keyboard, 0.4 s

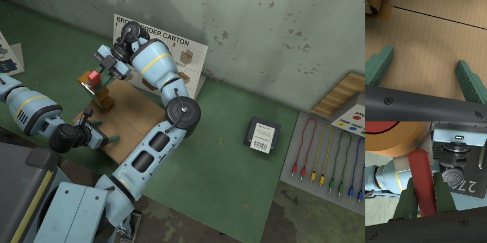R -289 712 446, -68 43 -59, 73 33 -60, 22. L -291 913 369, 38 81 45, 77 0 -64, 88. Base. Camera 1054, 0 91 41, 100 0 0

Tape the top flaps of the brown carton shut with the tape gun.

R> d80 f5 s65 i4 j5 x22
